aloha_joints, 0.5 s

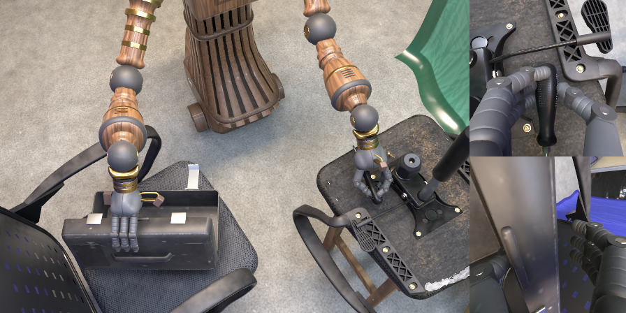R joints 41 35 73 18 -78 13, 730 -584 830, 56 -30 -77, 70 -32 64, 63, tips 0 -42 145, 23 39 147, 0 39 147, -23 39 147. L joints 47 -10 49 -8 -56 85, 841 116 696, 64 -6 -76, -17 -98 -7, 24, tips 0 20 143, 23 -6 143, 0 -21 147, -23 -20 147. Torso joints 571. Camera 1211 -432 2043, -43 14 -89, 40 92 -5
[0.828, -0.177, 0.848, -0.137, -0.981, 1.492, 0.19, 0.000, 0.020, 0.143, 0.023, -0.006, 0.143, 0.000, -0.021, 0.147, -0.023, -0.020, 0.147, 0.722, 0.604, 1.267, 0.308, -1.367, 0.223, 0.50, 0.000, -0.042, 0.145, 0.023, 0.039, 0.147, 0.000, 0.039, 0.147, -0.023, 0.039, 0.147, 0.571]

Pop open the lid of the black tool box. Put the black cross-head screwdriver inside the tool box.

[0.799, -0.196, 1.051, -0.145, -1.156, 1.470, 0.07, 0.000, 0.002, 0.136, 0.023, -0.004, 0.142, 0.000, -0.001, 0.140, -0.023, -0.006, 0.142, 0.853, 0.538, 0.972, 0.232, -1.201, 0.142, 0.48, 0.000, -0.040, 0.145, 0.023, 0.039, 0.147, 0.000, 0.039, 0.147, -0.023, 0.039, 0.147, 0.571]
